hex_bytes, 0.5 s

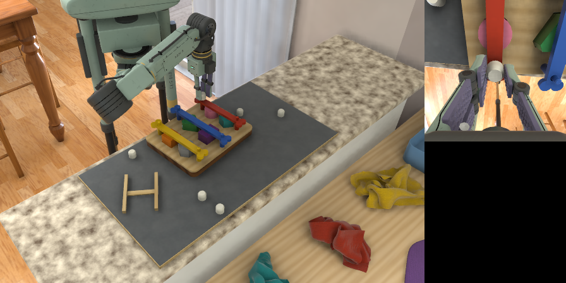R -34 841 1160, 0 100 0, -68 0 -73, 23. Base. Camera 954, 0 68 74, 100 0 0

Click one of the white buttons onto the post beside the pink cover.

80180086D800800800FF2800800800
